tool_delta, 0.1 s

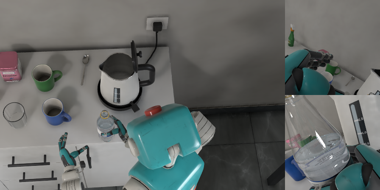R -75 1648 639, -97 21 8, 8 0 100, 56, tips 10 0 83, 14 67 82, 3 64 83, -8 65 80, -19 69 67. L -154 1437 505, 44 28 85, 87 12 -48, 63, tips 10 8 81, 14 -69 82, 3 -70 83, -8 -70 80, -19 -69 68. Camera 1745, 4 91 42, 100 -4 0

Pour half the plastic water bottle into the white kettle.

R499502499500500500485t501533496i500483502m500486499r501493500l500500500 L500500500500500500500
